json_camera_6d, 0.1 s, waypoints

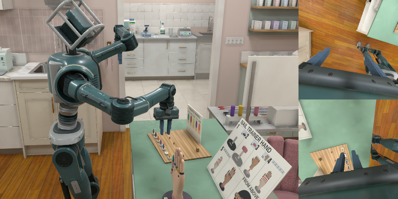R 76 155 1403, -3 94 33, -97 5 -25, 22. L -202 -269 2021, -1 94 34, 16 33 -93, 110. Base. Camera 801, 1 -94 -33
{"right": {"position": [0.076, 0.155, 1.403], "rotation": [0.250, 0.328, -0.911, -0.968, 0.052, -0.247], "gripper": 0.022}, "left": {"position": [-0.202, -0.269, 2.021], "rotation": [0.988, -0.042, 0.152, 0.157, 0.333, -0.930], "gripper": 0.110}, "base": [0.000, 0.000, 0.000]}

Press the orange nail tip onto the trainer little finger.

{"right": {"position": [0.070, 0.153, 1.456], "rotation": [0.221, 0.334, -0.916, -0.974, 0.025, -0.225], "gripper": 0.022}, "left": {"position": [-0.202, -0.268, 2.021], "rotation": [0.988, -0.042, 0.152, 0.157, 0.333, -0.930], "gripper": 0.110}, "base": [0.000, 0.000, 0.001]}
